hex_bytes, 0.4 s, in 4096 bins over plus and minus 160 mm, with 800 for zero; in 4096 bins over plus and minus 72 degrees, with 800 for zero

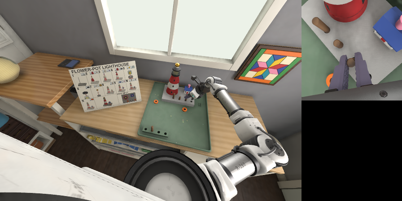R 260 615 534, -35 88 33, 69 0 72, 13. Base. Camera 696, 0 78 63, 100 0 0

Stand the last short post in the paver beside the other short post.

7B98008A4800800800FEE800800800
